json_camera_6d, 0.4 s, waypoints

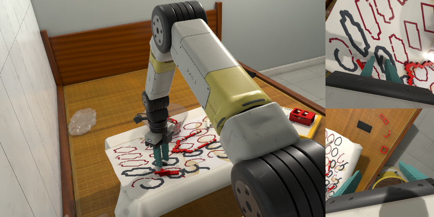R 543 -99 801, 9 86 50, 90 14 -41, 110. L -1 195 1058, 9 86 49, 59 -45 67, 30. Camera 976, -9 -86 -50
{"right": {"position": [0.543, -0.099, 0.801], "rotation": [0.428, -0.483, 0.764, 0.900, 0.145, -0.412], "gripper": 0.110}, "left": {"position": [-0.001, 0.195, 1.058], "rotation": [-0.804, -0.232, 0.548, 0.589, -0.445, 0.675], "gripper": 0.030}}

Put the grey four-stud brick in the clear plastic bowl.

{"right": {"position": [0.543, -0.099, 0.800], "rotation": [0.428, -0.484, 0.764, 0.900, 0.146, -0.411], "gripper": 0.110}, "left": {"position": [-0.001, 0.205, 1.063], "rotation": [-0.804, -0.233, 0.548, 0.589, -0.446, 0.674], "gripper": 0.030}}
